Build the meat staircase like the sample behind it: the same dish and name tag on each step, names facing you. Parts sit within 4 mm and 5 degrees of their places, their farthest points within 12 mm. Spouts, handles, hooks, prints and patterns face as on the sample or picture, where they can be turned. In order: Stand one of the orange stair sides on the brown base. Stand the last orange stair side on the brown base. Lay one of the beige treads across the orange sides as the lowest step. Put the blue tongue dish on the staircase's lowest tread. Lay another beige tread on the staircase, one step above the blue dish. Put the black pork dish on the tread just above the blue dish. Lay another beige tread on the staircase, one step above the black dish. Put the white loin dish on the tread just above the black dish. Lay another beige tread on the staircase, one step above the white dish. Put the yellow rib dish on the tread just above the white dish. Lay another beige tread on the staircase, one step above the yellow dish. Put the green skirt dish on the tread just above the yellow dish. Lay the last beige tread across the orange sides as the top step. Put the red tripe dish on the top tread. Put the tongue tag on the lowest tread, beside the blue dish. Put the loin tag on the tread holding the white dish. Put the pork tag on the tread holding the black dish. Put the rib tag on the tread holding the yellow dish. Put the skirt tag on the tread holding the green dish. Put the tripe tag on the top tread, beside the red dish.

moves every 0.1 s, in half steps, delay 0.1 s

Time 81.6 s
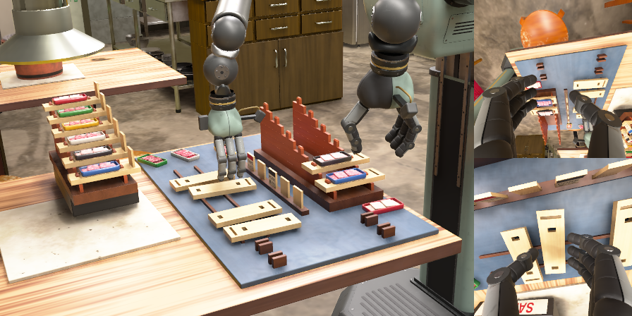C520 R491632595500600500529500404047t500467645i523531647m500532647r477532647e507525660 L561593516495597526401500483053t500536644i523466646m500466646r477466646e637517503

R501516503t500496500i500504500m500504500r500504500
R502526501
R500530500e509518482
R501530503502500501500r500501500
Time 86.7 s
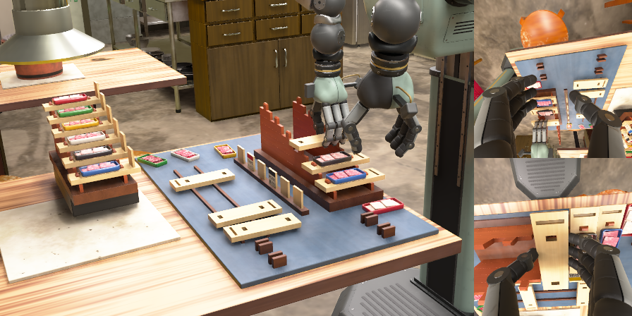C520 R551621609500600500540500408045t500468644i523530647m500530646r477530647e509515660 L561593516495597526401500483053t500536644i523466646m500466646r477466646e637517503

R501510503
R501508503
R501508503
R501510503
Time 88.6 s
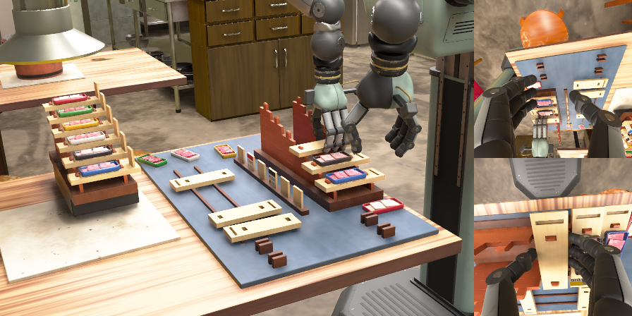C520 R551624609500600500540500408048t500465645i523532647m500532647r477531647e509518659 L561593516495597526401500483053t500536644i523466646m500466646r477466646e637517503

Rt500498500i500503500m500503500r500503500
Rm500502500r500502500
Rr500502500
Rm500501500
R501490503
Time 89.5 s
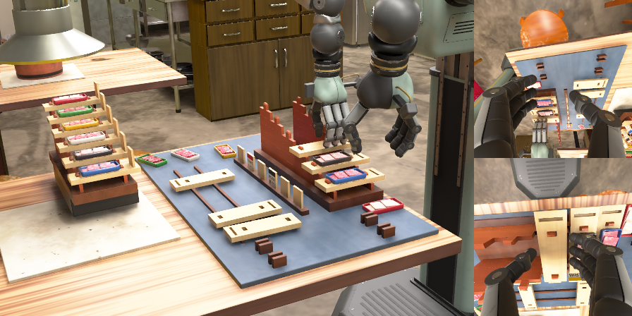C520 R551619610500600500542500409053t500464645i523534647m500534647r477534647e509514661 L561593516495597526401500483053t500536644i523466646m500466646r477466646e637517503

R432442542500458500500
R419454549500452500500e486458589
R413464553501450498500e492466588
R414474551503448499500e495474580
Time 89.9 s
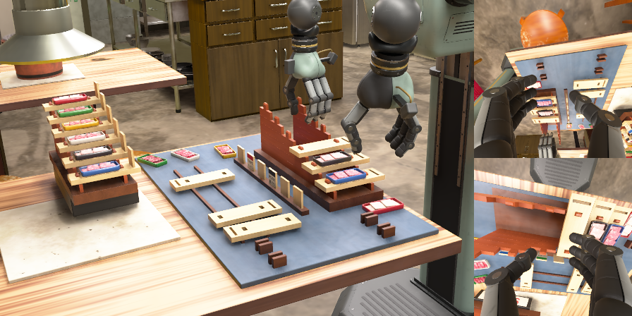C520 R537606617499600500565500424053t500464645i523534647m500534647r477534647e506504678 L561593516495597526401500483053t500536644i523466646m500466646r477466646e637517503

R412480550502446501500
R414484551500446500500
R414488551500446500500
R411494552502446501500
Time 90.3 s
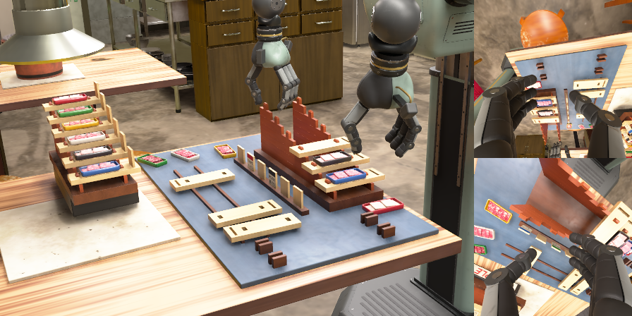C520 R517601628500600500589500455053t500464645i523534647m500534647r477534647e505500695 L561593516495597526401500483053t500536644i523466646m500466646r477466646e637517503

R412500550502446501500e504494540
R412504550499446502500e505496534
R412508550499446502500e504500529
R414514551500446500500e499510524
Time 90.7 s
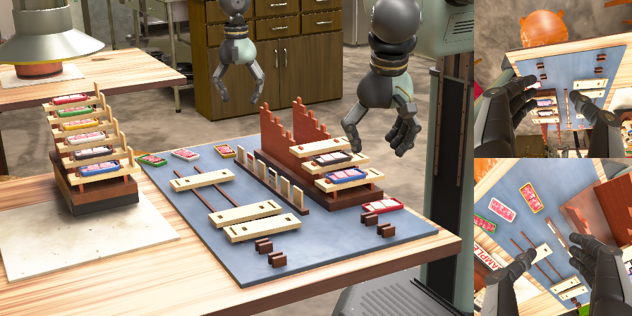C520 R498601638500600500600500494053t500464645i523534647m500534647r477534647e506499706 L561593516495597526401500483053t500536644i523466646m500466646r477466646e637517503

R412522550500446500500e492528521
R416530547499448502500e490534515
R418540548501448503500e487544512
R426552545501452503500e485550504
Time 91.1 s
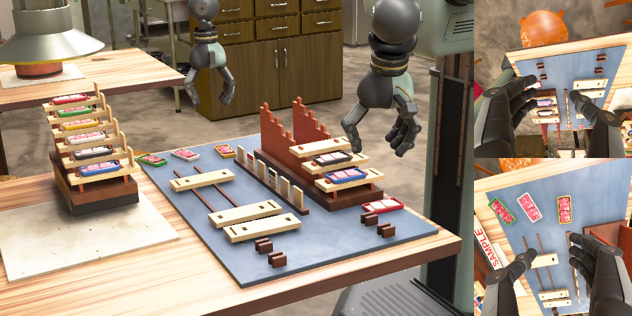C520 R479606648500600500595500533053t500464645i523534647m500534647r477534647e505503712 L561593516495597526401500483053t500536644i523466646m500466646r477466646e637517503

R434564538500456500500e483558498
R445574533500464500500e483566494
R461582525499474502500e485570490
R477576515499484502500
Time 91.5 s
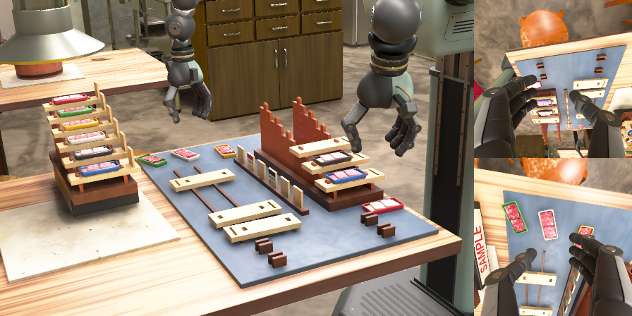C520 R462622657500600500578499563053t500464645i523534647m500534647r477534647e501519712 L561593516495597526401500483053t500536644i523466646m500466646r477466646e637517503

R492558507
R500536504501498503500
R502512501
hold
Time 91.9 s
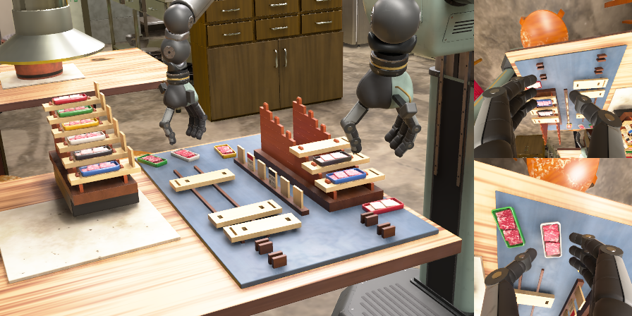C520 R460633659500600500575500567053t500464645i523534647m500534647r477534647e500524710 L561593517495597526401500483053t500536644i523466646m500466646r477466646e637517503

R502498501
hold
R502502501r500499500
R500510500498500499500t500504500i500498500m500498500r500497500
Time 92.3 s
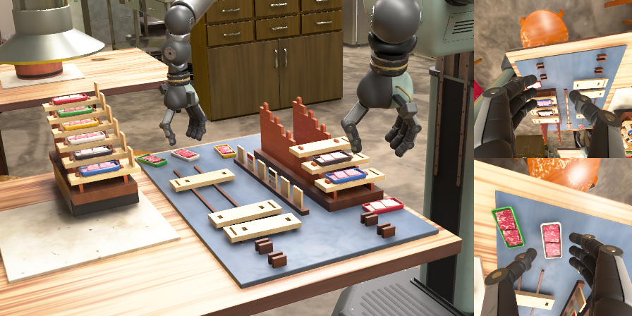C520 R460633658499600500575500567053t500464645i523534647m500534647r477534647e500524710 L561593516495597526401500483053t500536644i523466646m500466646r477466646e637517503

R501520498t500501500i500499500m500499500r500498500
R503530499t500502500
R503532499t500507499i500496499m500496499r500496499
R502530501t500501500i500499500m500499500r500499500
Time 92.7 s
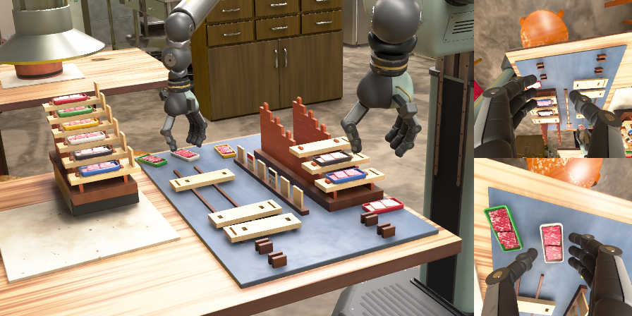C520 R460638658500600500575500567050t500466645i523534647m500533647r477533647e500527709 L561593516495597526401500483053t500536644i523466646m500466646r477466646e637517503

R502524501i500499500m500499500
R501516503r500501500
R501510503
hold
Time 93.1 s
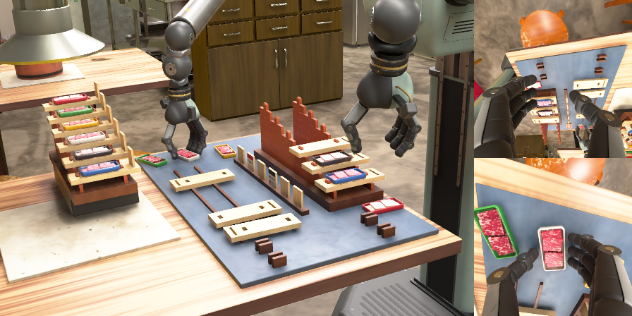C520 R460643658500600500574500567047t500467645i523532646m500532646r477531647e500530708 L561593516495597526401500483053t500536644i523466646m500466646r477466646e637517503

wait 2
Rt500503500i500497500m500497500r500496500
Rt500505500i500495500m500495500r500495500
Rr500495500
Rt500505500i500495500m500495500r500495500
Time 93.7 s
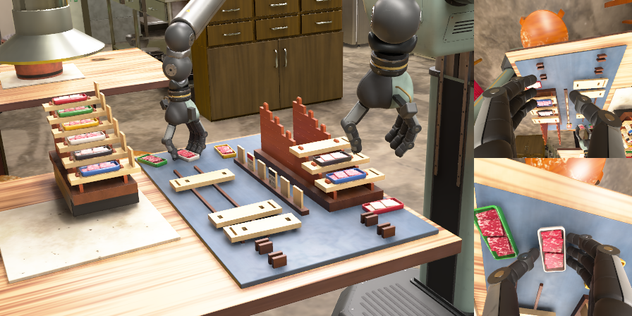C520 R460644658500600500574500567042t500469645i523529646m500529646r477528647e500530708 L561593516495597526401500483053t500536644i523466646m500466646r477466646e637517503

Rt500505500i500495500m500495500r500495500
Rt500499500i500495500r500499500
Rt500503500i500499500m500499500r500499500
Rt500509498i500498499m500498499r500497499
Rt500515496i500496499m500496499r500494498
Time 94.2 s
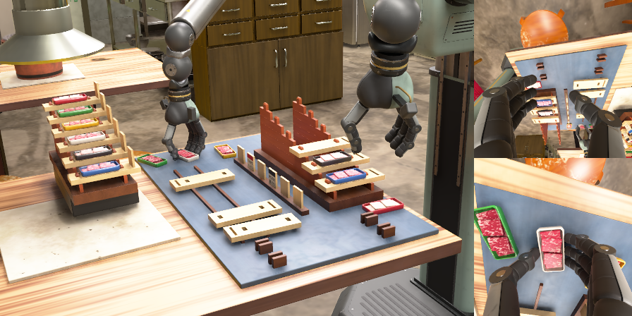C520 R460644658500600500574500567038t500470645i523526647m500526647r477526647e500530708 L561593516495597526401500483053t500536644i523466646m500466646r477466646e637517503

Ri500495498m500495498
R502488501t500514496i500493498m500493498r500492498
R502470501i500492498
R508444497498498499500
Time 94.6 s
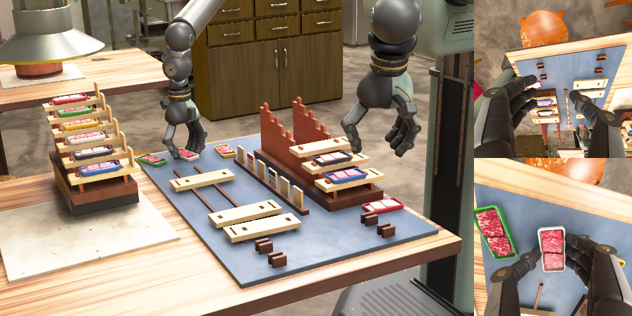C520 R460642657500600500574500567036t500472645i523527646m500526646r477526647e500529708 L561593516495597526401500483053t500536644i523466646m500466646r477466646e637517503

R517422493498494499500
R531408482500486500500
R549410473500480500500
R563416464500474500500e509446500
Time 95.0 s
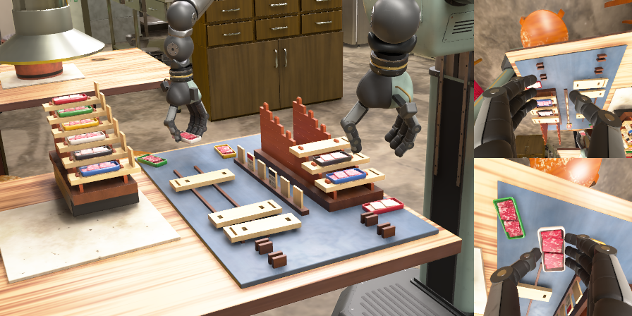C520 R464628656500600499571501570036t500472645i523526646m500526646r477526647e501521712 L561593517495597526401500483053t500536644i523466646m500466646r477466646e637517503

R572428460500470500500
R582438454500466500500
R585448451501466498500
R586456449501464498500
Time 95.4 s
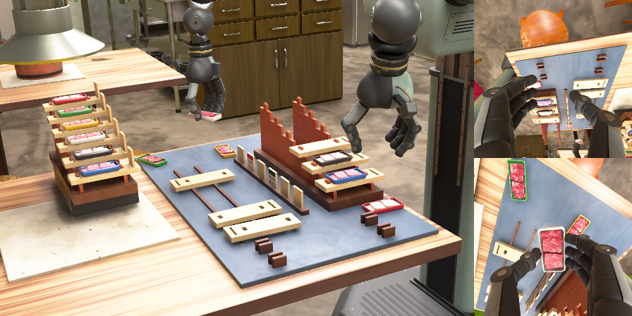C520 R481611645499600499551501586036t500472645i523526646m500526646r477526647e503509711 L561593516495597526401500483053t500536644i523466646m500466646r477466646e637517503

R590464449500462500500
R593472448500462500500e504472457
R594478447501460498500
R591482447501462498500
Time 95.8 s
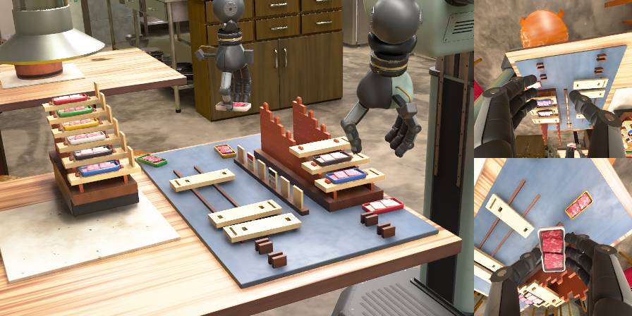C520 R498604635500600500529501596036t500472645i523526646m500526646r477526647e504505705 L561593516495597526401500483053t500536644i523466646m500466646r477466646e637517503

R594488447498462499500
R597496446498460499500
R596502447500460500500
R591508447500462500500e514496415
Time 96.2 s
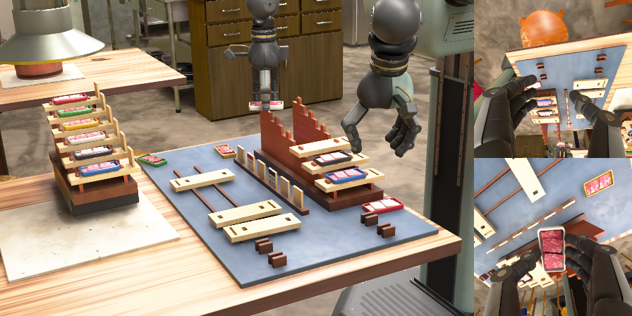C520 R519602623500600500499500600036t500472645i523526646m500526646r477526647e505501691 L561593516495597526401500483053t500536644i523466646m500466646r477466646e637517503

R591518447498462499500e518502411
R585530451498464499500
R575542457500468500500
R556550470500476500500
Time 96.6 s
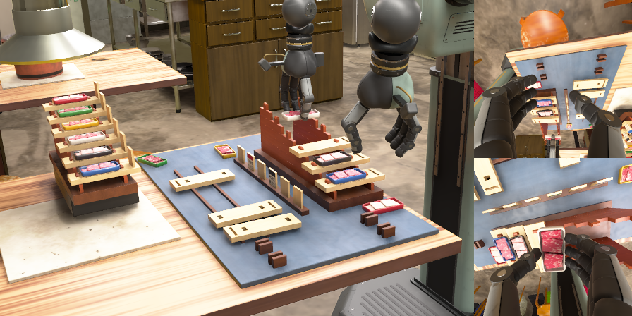C520 R538606612500600500471500596036t500472645i523526646m500526646r477526647e508502672 L561593516495597526401500483053t500536644i523466646m500466646r477466646e637517503

R528548485500488500500
R513534497
R504514502498498499500
hold
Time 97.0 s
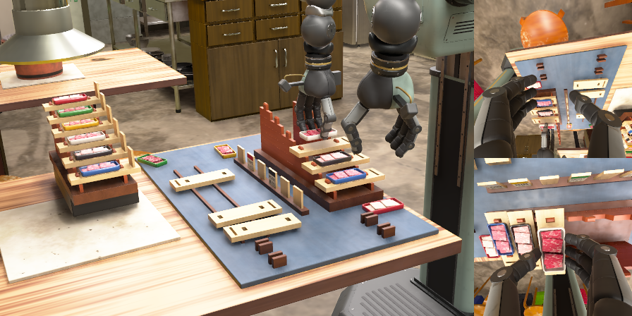C520 R546616607500600501460499592036t500472645i523526646m500526646r477526647e510508661 L561593516495597526401500483053t500536644i523466646m500466646r477466646e637517503

hold
hold
R501500503
R501504503
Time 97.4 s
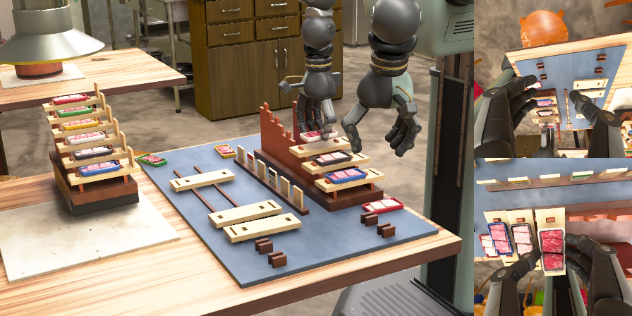C520 R546617607500600500460500592036t500472645i523526646m500526646r477526647e510509661 L561593516495597526401500483053t500536644i523466646m500466646r477466646e637517503

R500506504499500502500
R500506504
R503508504499498502500
R501510503
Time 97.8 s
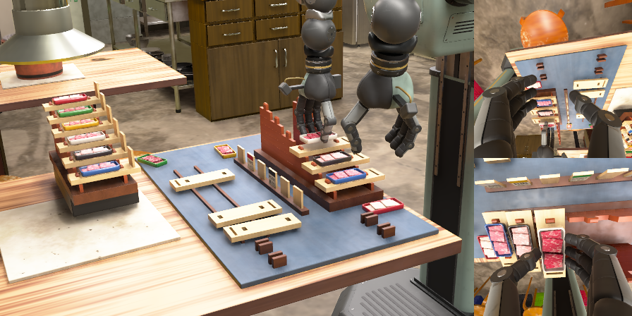C520 R546618607499600500460500592036t500472645i523526646m500526646r477526647e510510661 L561593516495597526401500483053t500536644i523466646m500466646r477466646e637517503

R501510503
R501510503
R501508503
R501504503
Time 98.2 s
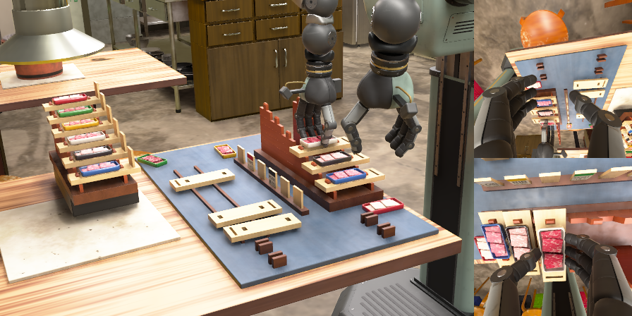C520 R546621607499600500459500591036t500472645i523526646m500526646r477526647e510511660 L561593516495597526401500483053t500536644i523466646m500466646r477466646e637517503

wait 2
Rt500507498i500496499m500496499r500496499
Rt500501500i500499500m500499500r500499500
Rt500499500i500501500m500501500r500501500
hold
Rt500499500i500501500m500501500r500501500
Ri500501500m500502500r500501500
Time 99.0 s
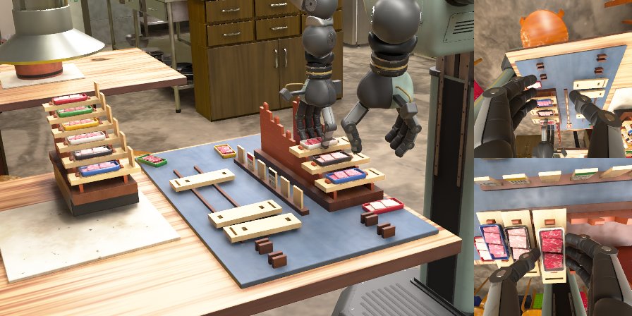C520 R546621607499600500459500591040t500470645i523528647m500528646r477527647e510512660 L561593516495597526401500483053t500536644i523466646m500466646r477466646e637517503

Rt500496500i500504500m500504500r500504500
hold
Rm500502500
Rm500501500r500502500
R501492503
R501476503m500501500
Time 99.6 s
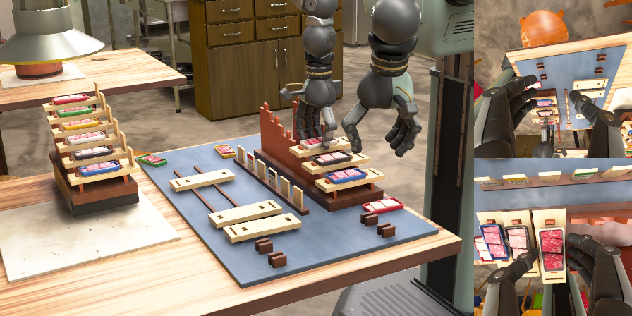C520 R546621607499600500459500591046t500467645i523531647m500531646r477531647e510512660 L561593516495597526401500483053t500536644i523466646m500466646r477466646e637517503

R490456502
R470442503
R444446505
R419464506
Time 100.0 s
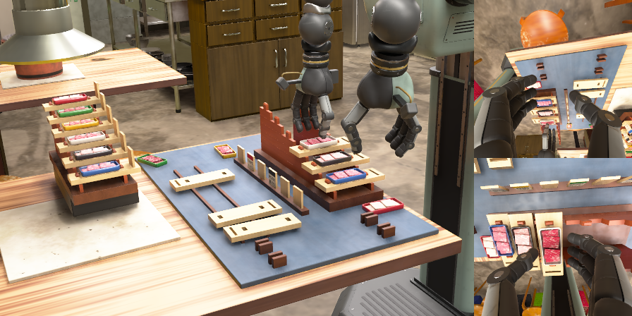C520 R543613607499600500459500591047t500467645i523532647m500532646r477532647e509506664 L561593516495597526401500483053t500536644i523466646m500466646r477466646e637517503

R401484506e490488542
R396502506500502500500e491498531
R398512507
R398520507500500500500
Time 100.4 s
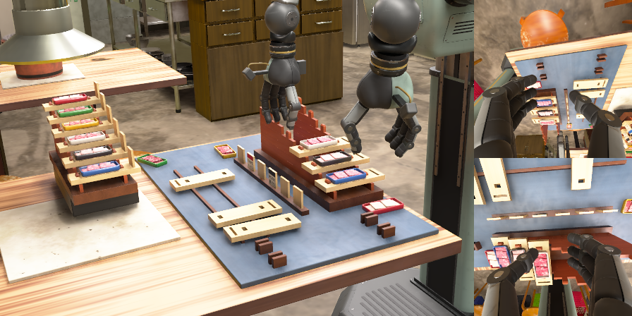C520 R523609608499600500459500591047t500467645i523532647m500532646r477532647e507503673 L561593516495597526401500483053t500536644i523466646m500466646r477466646e637517503

R398526507500500500500
R401532506
R405538506
R408542505500500500500
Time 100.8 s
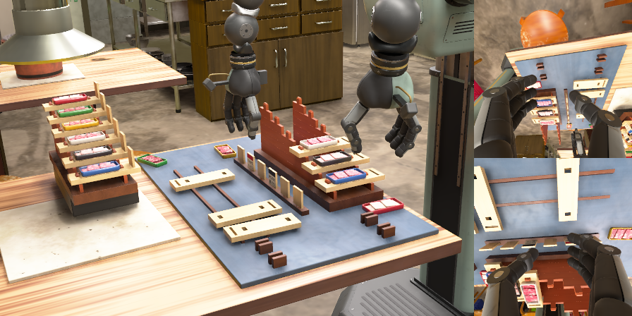C520 R501615609500600500459500591047t500467645i523532647m500532646r477532647e505508676 L561593516495597526401500483053t500536644i523466646m500466646r477466646e637517503

R414548506
R426554505
R444554505
R470546503
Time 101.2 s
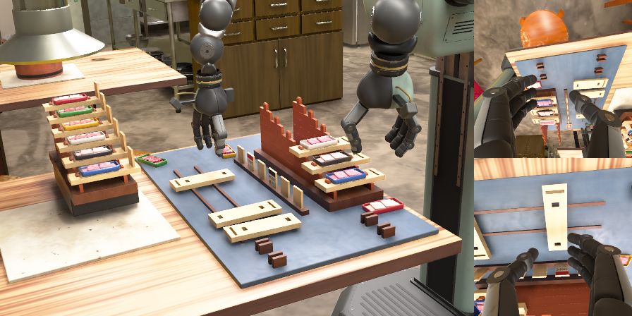C520 R482625609500600500459500591047t500467645i523532647m500532646r477532647e504516672 L561593516495597526401500483053t500536644i523466646m500466646r477466646e637517503

R489530504e498538490
R498514504
hold
R501498503
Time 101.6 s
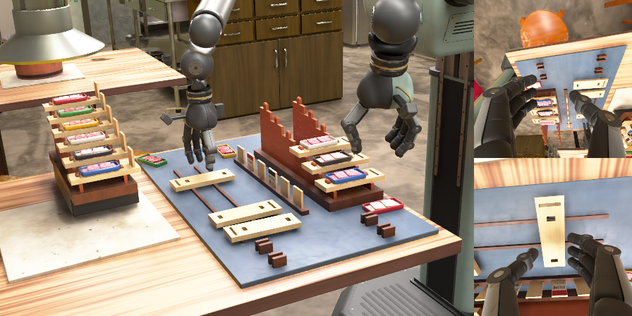C520 R477632609500600500459500591047t500467645i523532647m500532646r477532647e503523670 L561593516495597526401500483053t500536644i523466646m500466646r477466646e637517503

hold
R501500503t500497500i500503500m500503500r500503500
R502508501t500496500i500504500m500504500r500504500
R502518501502502501500t500496500i500504500r500504500
R502528501
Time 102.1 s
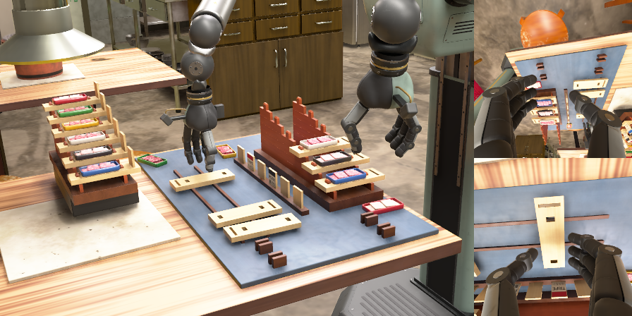C520 R477633609500600500459500591051t500465645i523533647m500534646r477533647e503524670 L561593516495597526401500483053t500536644i523466646m500466646r477466646e637517503

R502532501
R501528503
R501522503
R501516503
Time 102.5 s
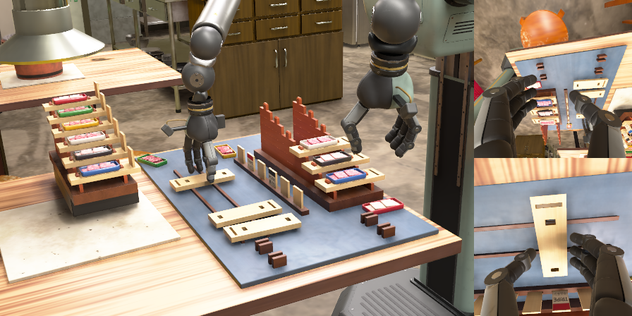C520 R477640609499600501460499592055t500463645i523536647m500535646r477536647e504528668 L561593516495597526401500483053t500536644i523466646m500466646r477466646e637517503

R501510503
hold
hold
hold
